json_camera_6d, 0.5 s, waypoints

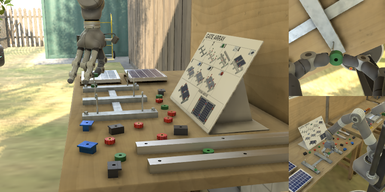R -189 -76 1267, 1 97 24, -36 23 -90, 23, tips 0 -25 158, 30 113 166, 0 20 160, -30 114 166. Base. Camera 348, -1 -97 -25
{"arm": {"position": [-0.189, -0.076, 1.267], "rotation": [0.932, 0.080, -0.353, -0.362, 0.225, -0.905], "gripper": 0.023, "thumb": [0.000, -0.025, 0.158], "index": [0.030, 0.113, 0.166], "middle": [0.000, 0.020, 0.160], "ring": [-0.030, 0.114, 0.166]}, "base": [0.000, 0.000, 0.000]}

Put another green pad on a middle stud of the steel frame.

{"arm": {"position": [-0.191, -0.079, 1.277], "rotation": [0.932, 0.083, -0.352, -0.362, 0.232, -0.903], "gripper": 0.008, "thumb": [0.000, -0.024, 0.157], "index": [0.030, 0.117, 0.164], "middle": [0.000, 0.018, 0.159], "ring": [-0.030, 0.117, 0.163]}, "base": [0.000, 0.000, 0.000]}
